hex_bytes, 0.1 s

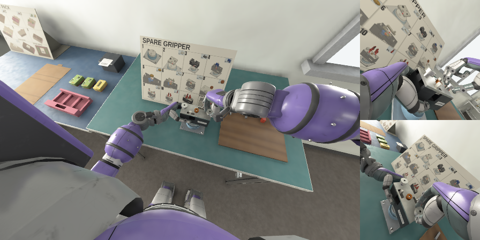R 121 416 269, 0 100 0, -33 0 95, 16, tips 12 31 123, 24 61 125, 6 64 125, -10 43 56. L 48 482 293, 94 19 -29, -29 0 -96, 50, tips 16 -14 124, 21 -79 126, 4 -79 125, -12 -79 122. Base. Head 15 61. Camera 1402, 0 87 48, 100 0 0

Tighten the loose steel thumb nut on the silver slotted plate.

8008008007FD80683BFED800800800800800800800800800800800800800800800800800800A32800800800800800800800800800800800800800800800800800
